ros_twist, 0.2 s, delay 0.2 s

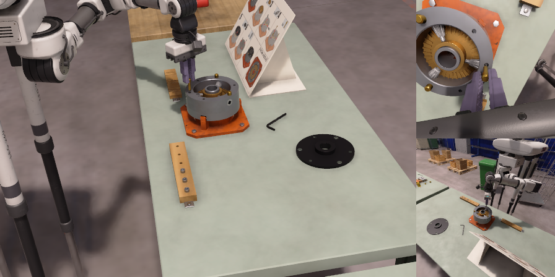R 612 103 155, 0 0 -100, -77 -64 0, 11. Base. Camera 752 -1475 976, -5 83 -55, 100 2 -6

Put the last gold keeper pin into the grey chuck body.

twist: {linear: {x: -0.002, y: -0.005, z: -0.023}, angular: {x: 0.00, y: 0.00, z: 0.00}}
gripper: {position: 0.000}
cmd_vel: {linear: {x: 0.000, y: 0.000}, angular: {z: 0.00}}
